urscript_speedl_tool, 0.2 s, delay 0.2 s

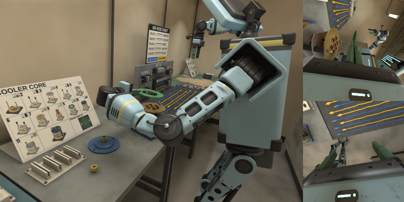R 329 88 1330, 0 100 0, 46 0 89, 110. L -47 256 874, 59 9 80, 11 -99 3, 2. Base. Camera 493, 3 32 95, 100 -9 0

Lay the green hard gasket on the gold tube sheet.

speedl(in_tool([0.000, 0.000, 0.000, 0.00, 0.00, 0.00]), a=5) # right
rq_move(0) # right
speedl(in_tool([0.003, -0.086, 0.017, -0.06, -0.08, -0.04]), a=5) # left
rq_move(255) # left
set_base([0.000, 0.000, 0.00])
